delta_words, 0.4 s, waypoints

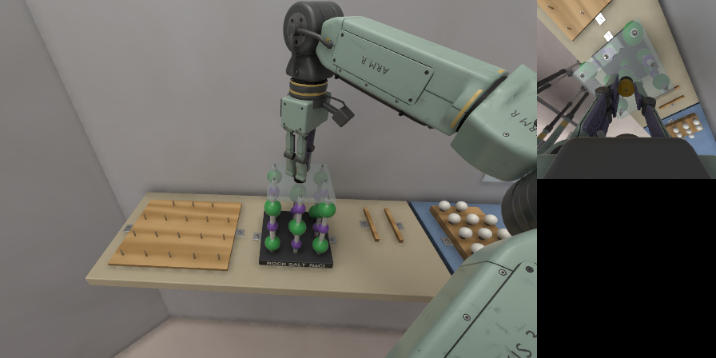R 68 278 436, 0 100 0, 63 0 77, 24. Camera 500, 0 58 81, 100 0 0

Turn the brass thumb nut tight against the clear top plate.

R left 1 up 1 near 1 ccw 5 open 12
